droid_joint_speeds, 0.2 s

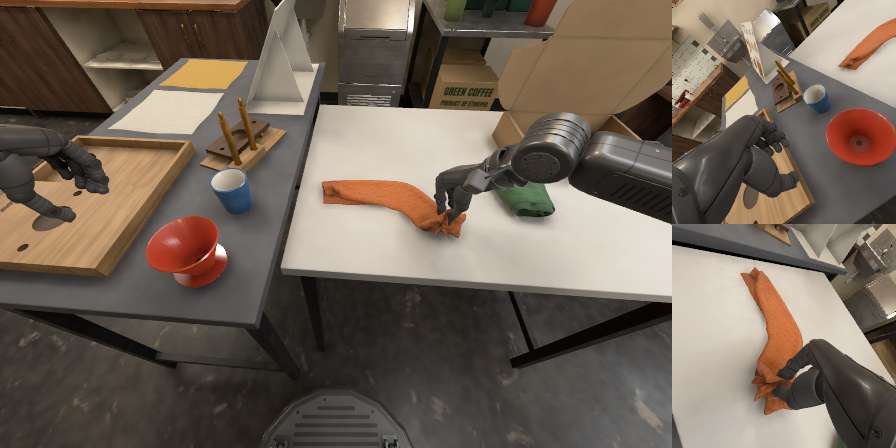R joints 104 61 -96 112 80 -60 25, 498 -230 15, -11 -6 -99, 87 47 -12, 1, tips 16 34 125, 22 50 126, 9 50 127, -13 47 122, -28 48 110. L joints 82 89 -44 124 92 -81 24, 398 361 164, 0 0 -100, -98 21 0, 39, tips 15 -20 124, 21 -74 125, 4 -73 126, -13 -74 122, -27 -76 109. Torso joints 196. Base. Head 0 43. Camera 145 0 423, 62 0 -78, 0 -100 0

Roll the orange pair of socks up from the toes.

[0.18, -0.88, -0.14, -1.07, 0.70, -0.83, -0.38, 1.00, 0.000, 0.000, 0.000, 0.000, 0.000, 0.000, 0.000, 0.000, 0.000, 0.000, 0.000, 0.000, 0.000, 0.000, 0.000, -0.01, 0.00, -0.01, 0.00, -0.01, 0.01, 0.00, 0.60, 0.000, 0.000, 0.000, 0.000, 0.000, 0.000, 0.000, 0.000, 0.000, 0.000, 0.000, 0.000, 0.000, 0.000, 0.000, 0.003, 0.000, 0.000, 0.00, 0.00, 0.00]
